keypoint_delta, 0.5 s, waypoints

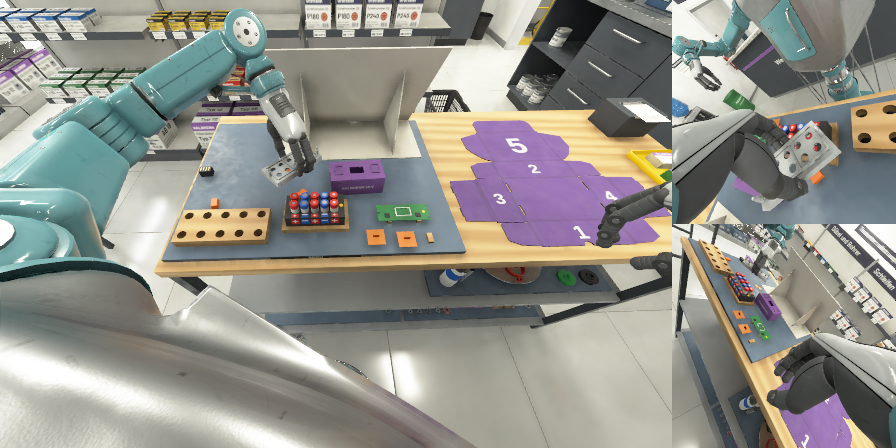R 375 268 147, 0 100 0, -45 0 89, 22, tips 15 28 124, 23 65 125, 6 65 125. L -94 351 409, 0 100 0, -70 0 71, 53, tips 15 -10 124, 23 -78 125, 7 -78 125. Base. Camera 478, 0 82 57, 100 0 0

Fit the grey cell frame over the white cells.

R500500500498500504502499496t500500500i500500500m500499500 L524511465529499500471499496t502472495i499513498m499515496 B500500500
